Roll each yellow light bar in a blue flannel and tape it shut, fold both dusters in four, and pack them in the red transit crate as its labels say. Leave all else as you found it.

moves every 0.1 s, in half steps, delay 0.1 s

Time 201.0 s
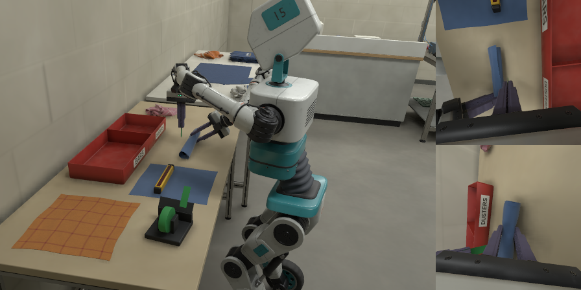C525 R478688673419558513557582491031e567615722 L465669659500600500401500514002e483599587

L503524516
hold
L500498500500500500500
L500498500
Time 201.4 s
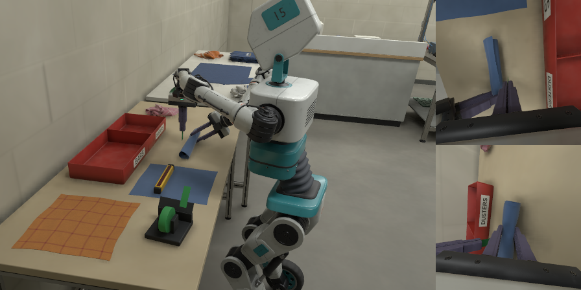C525 R478688673419558513557582491031e567615722 L466674662500600500401500515002e484601589

hold
L502502500
L506512500500504500500
L510522497500506500500
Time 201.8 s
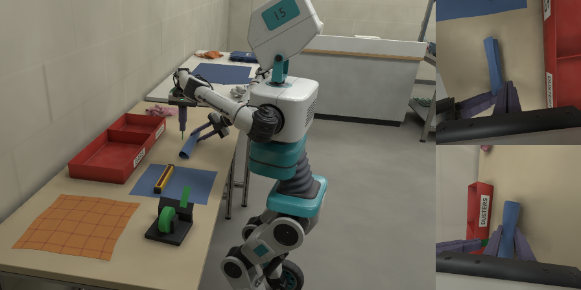C525 R478688673419558513557582491031e567615722 L466674662500600500401500516002e484601589

L514522497500504500500
L516516497500502500500
L514510497500502500500
L514504497
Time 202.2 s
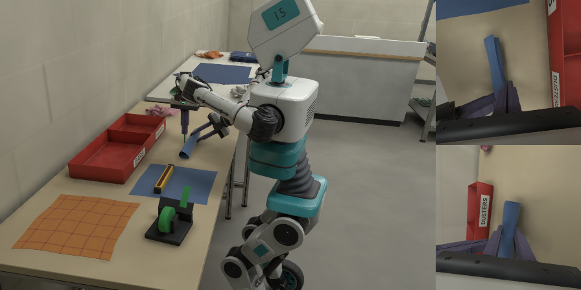C525 R478688673419558513557582491031e567615722 L469678661500600500402500519002e483602587

L512500497500500504500
L512500499500500508500
L512502499503500510500e500480494
L510502497503500510500e500478492
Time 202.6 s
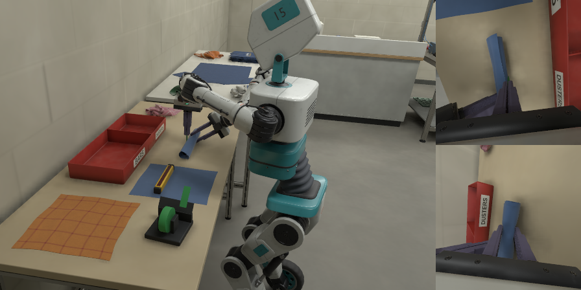C525 R478688673419558513557582491031e567615722 L472679661496600501402496519002e482599586

L510500497503500510500
L510502497503500510500
L510504497501500510500
L508502500500500508500
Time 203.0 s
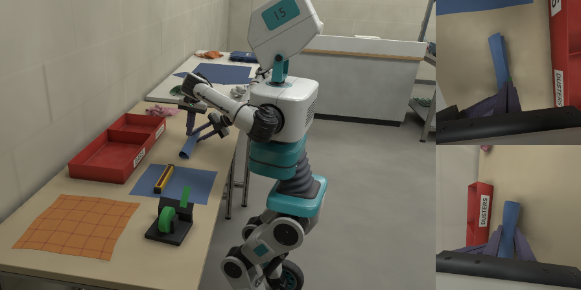C525 R478688673419558513557582491031e567615722 L474679660488599503403488519002e482596585

L508502500502502508500
L508504500502502508500
L506506500500500506500
L506504500500500506500
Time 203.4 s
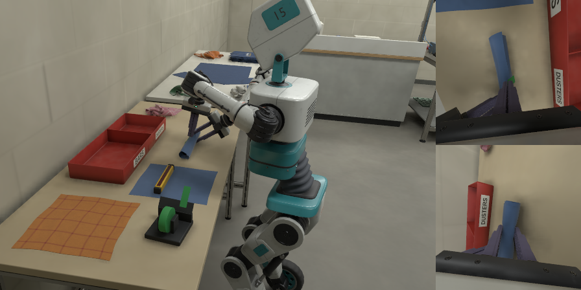C525 R478688673419558513557582491031e567615722 L475680660482598504404482519002e483594585

L504502500
hold
L500500500
hold
L500500500500500498500
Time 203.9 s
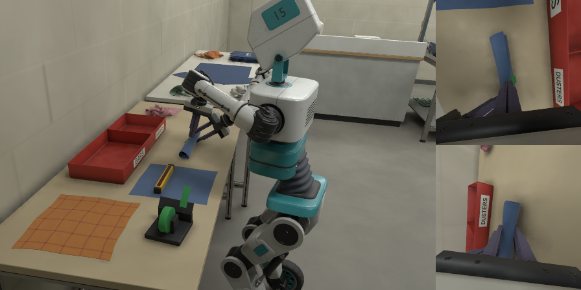C525 R478688673419558513557582491031e567615722 L476680660480598504404479519002e483594585

L502504500500500492500
L504508500497500486500
L504510498497500484500
L504510500497500484500
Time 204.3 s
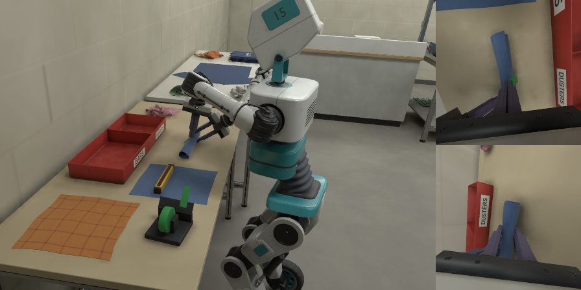C525 R478688673419558513557582491031e567615722 L477682660487599503403487519002e482597585

L504506500497500486500
L504506500497500490500
L502506500497500490500
L502506500497500490500
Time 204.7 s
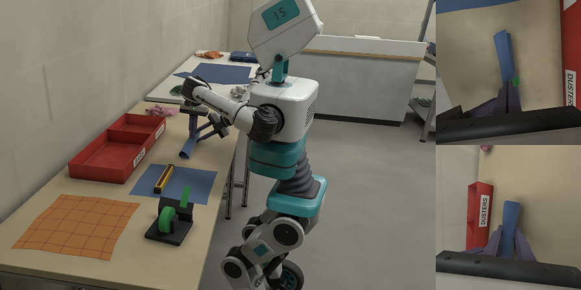C525 R478688673419558513557582491031e567615722 L478683660497600501402497519002e482601586

hold
hold
hold
L504504498500500500510
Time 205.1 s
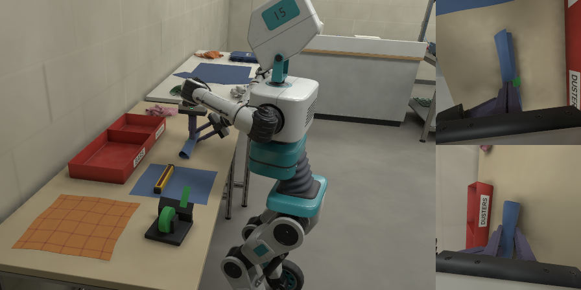C525 R478688673419558513557582491031e567615722 L478683660500600500402500519002e482602586

L506502498500500500512
L506502498
L508502500500500500518
L506500500
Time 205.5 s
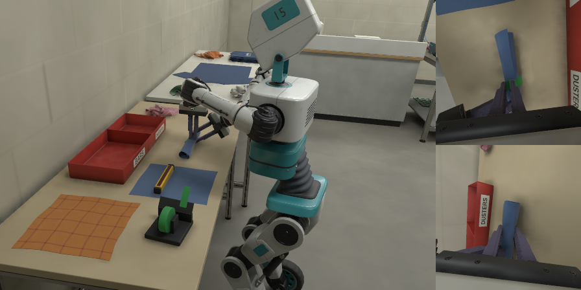C525 R478688673419558513557582491031e567615722 L479683660500600500402500519019e481602586

L506500500
L502494500e504486500
L498486500e502488496
L494482500e500494498
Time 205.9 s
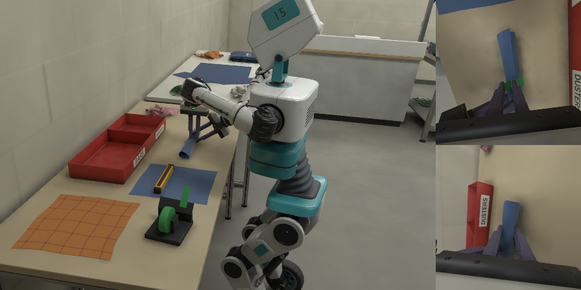C525 R478688673419557513557582491031e567615722 L479682660500600500402500519020e482600586

L492482500e500496496
L490480501e502492500
L490484501
L494490502
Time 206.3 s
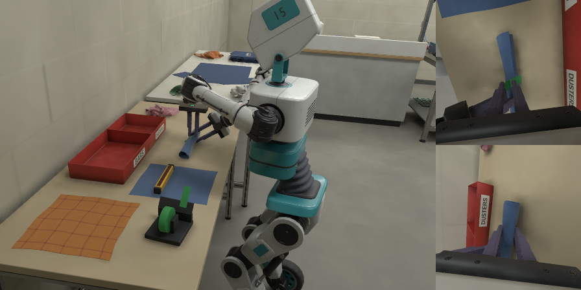C525 R478688673419557513557582491031e567615722 L478679660500600500402500519020e482599586

hold
hold
hold
L502506498500500500505
L506514500500500500510
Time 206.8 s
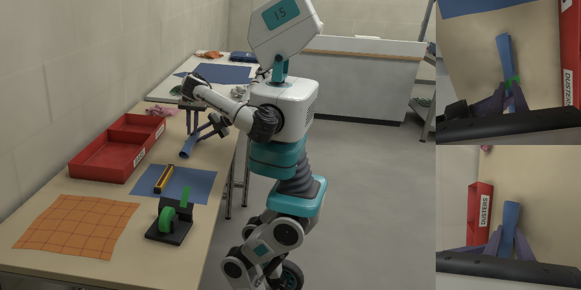C525 R478688673419557513557582491031e567615722 L477678660500600500402500519020e482599586

L508516500
L508514500500500500515
L506512500
L506510500500500500505
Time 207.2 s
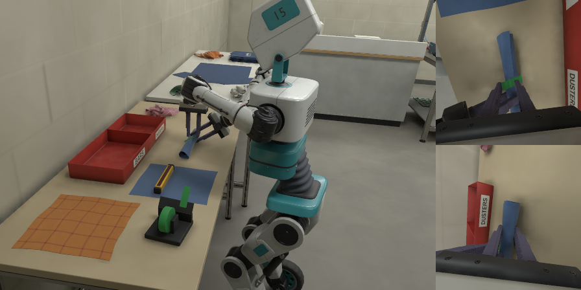C525 R478688673419558513557582491031e567615722 L479681660500600500402500519035e482600586

L508508500
L506506500500500500504
L506506498
L506508498500500500503
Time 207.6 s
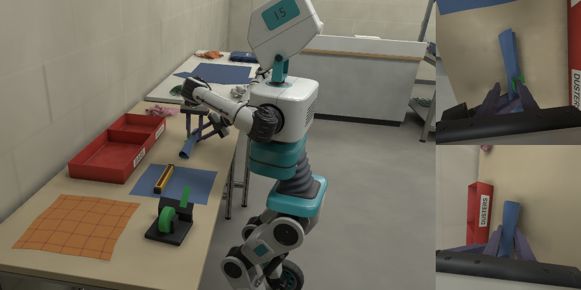C525 R478688673419558513557582491031e567615722 L480683660500600500402500519044e482601586

L502506500
L500504502500500500503
L498504500
L498504500
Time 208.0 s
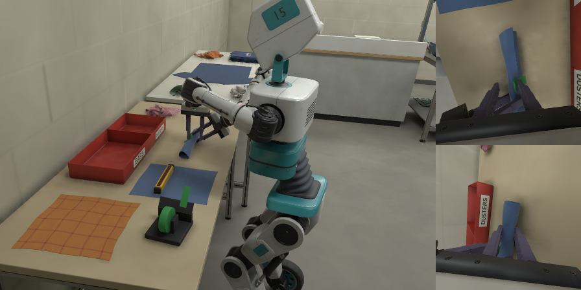C525 R478688673419558513557582491031e567615722 L481684660500600500402500519050e482602586

L498504500
L498504500500500500504
L498504500
L496504500
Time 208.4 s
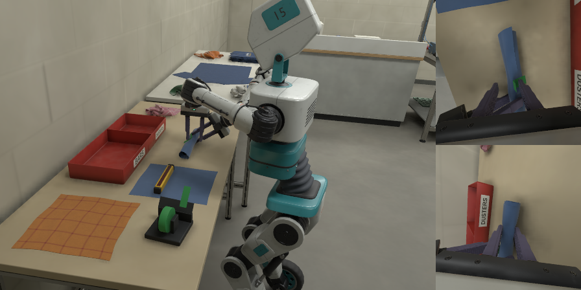C525 R478688673419558513557582491031e567615722 L480685660500600500402500519054e482602586

L496504500
L496504500
L496504500
L496506500
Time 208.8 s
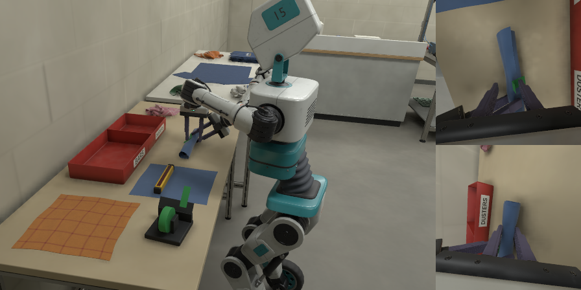C525 R478688673419558513557582491031e567615722 L479686660500600500402500519054e481603586

L496506500
L498506500
L498508500
L498508500
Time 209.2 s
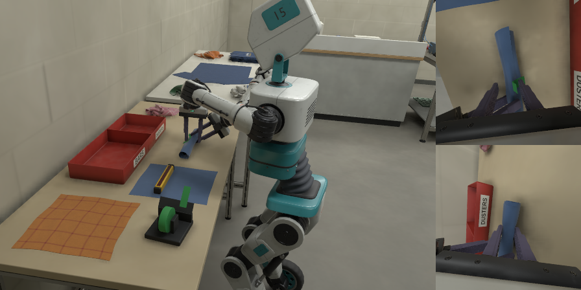C525 R478688673419558513557582491031e567615722 L478687660500600500402500519054e481604587

L500510500
L500512498
L502512498
L504512498
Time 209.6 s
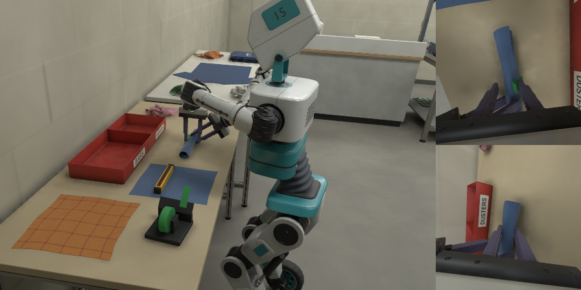C525 R478688673420558513557581491031e567615722 L478688660499600500402499519054e481604587

L504510500
hold
R498498500
hold
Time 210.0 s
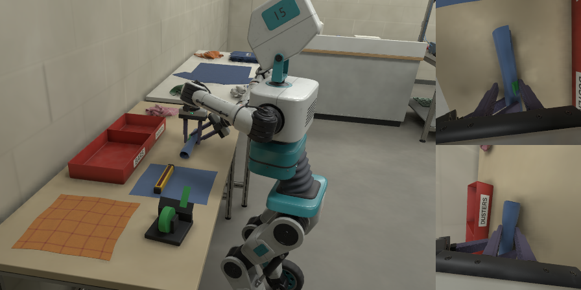C525 R478688673419558513557582492031e567615722 L478689660499600500402499519054e481605587

L502500500
L500496500
L496490500500498498500
L492474500e502486500
L492458500500498496500e504476498
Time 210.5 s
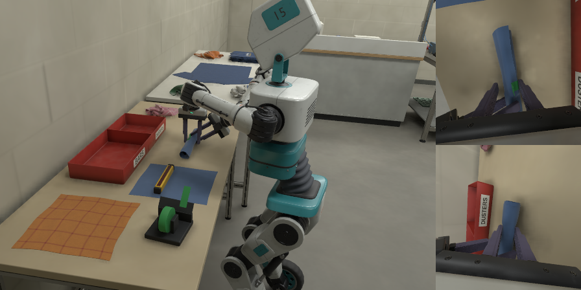C525 R478688673419557513557582491031e567615722 L477688660500600500402500518054e482604587

L494450500
R502498498500500502500 L494448500500500496500
R502494496500500506500 L492452498500500496500
R500488494501500510500 L492458496498500494497
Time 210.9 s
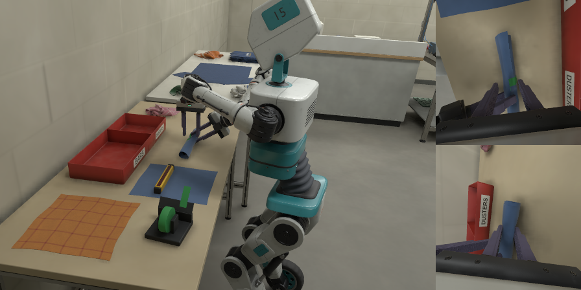C525 R478688673419556513556583492031e567616722 L476677660503600500402503517054e482599586

R502482492501500516500 L490464495498500492500
R501476490503500522500 L487468491500500492500
R501474488504500526500 L487472489500500492500
R503472486504500526500e512544499 L487476489498500492500
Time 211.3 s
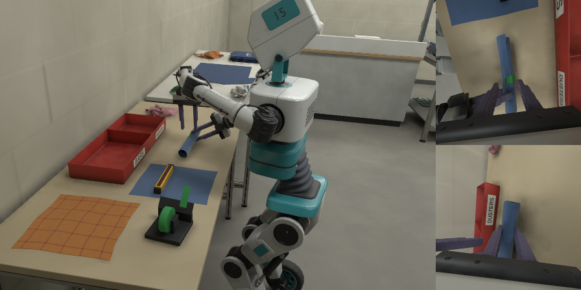C525 R478683671412545514544589493031e568621722 L473669659509600499402509518051e482598586

R505474486504500526500 L489480489498500492500
R505478486504500526500 L493482488498500492500
R503478484504500526500 L491482487500500492500
R503478488503500524500 L493484488500500494500
